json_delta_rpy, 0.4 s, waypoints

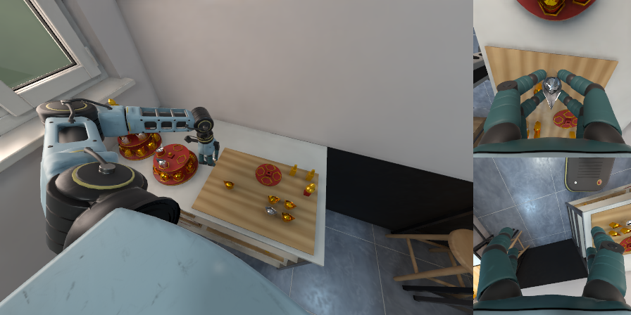R 300 -368 1121, 0 0 -100, 0 100 0, 112, tips 19 -66 131, 19 66 131, -19 66 131, -19 -66 131. L 386 383 896, 0 -1 -100, 93 36 0, 15, tips 19 15 131, 19 -16 131, -19 -16 131, -19 15 131. Base. Head 36 52. Camera 113 44 1453, 50 36 -79, 59 -81 0

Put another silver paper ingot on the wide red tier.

{"right": {"position": {"x": 0.0, "y": 0.1, "z": 0.1}, "thumb": {"thumb_x": 0.0, "thumb_y": 0.1, "thumb_z": 0.0}, "index": {"index_x": 0.0, "index_y": -0.1, "index_z": 0.0}, "middle": {"middle_x": 0.0, "middle_y": -0.1, "middle_z": 0.0}, "ring": {"ring_x": 0.0, "ring_y": 0.1, "ring_z": 0.0}}, "left": {"position": {"x": -8.9, "y": 116.5, "z": 15.0}, "rotation": {"roll": 0.2, "pitch": 0.1, "yaw": -2.8}, "grip": 0.11, "thumb": {"thumb_x": 0.0, "thumb_y": 0.2, "thumb_z": -0.3}, "index": {"index_x": 0.0, "index_y": 1.6, "index_z": -0.6}, "middle": {"middle_x": 0.0, "middle_y": 1.7, "middle_z": -0.5}, "ring": {"ring_x": 0.0, "ring_y": -1.2, "ring_z": 0.2}}, "base": {"forward": 0.0, "left": -0.1, "turn_left": 0.0}, "head": {"pan": -0.1, "tilt": 0.0}}
